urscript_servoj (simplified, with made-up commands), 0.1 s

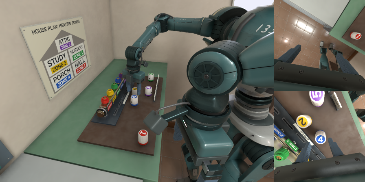R joints 91 45 -110 100 -93 72 4, 460 -210 101, 0 -1 -100, -79 61 -1, 54. L joints -33 130 28 123 -67 64 -132, 369 270 236, 0 0 -100, 0 -100 0, 110. Torso joints 491. Base. Camera 488 437 520, -6 -84 -54, -100 7 0
right: servoj([1.5947, 0.7784, -1.9140, 1.7517, -1.6191, 1.2515, 0.0656])
right: rq_move(131)
left: servoj([-0.5681, 2.2628, 0.4835, 2.1539, -1.1663, 1.1136, -2.2958])
left: rq_move(0)
set_torso([0.491])
set_base([0.000, 0.000, 0.0000])

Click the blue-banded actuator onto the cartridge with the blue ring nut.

right: servoj([1.5802, 0.7744, -1.9185, 1.7574, -1.6350, 1.2378, 0.0028])
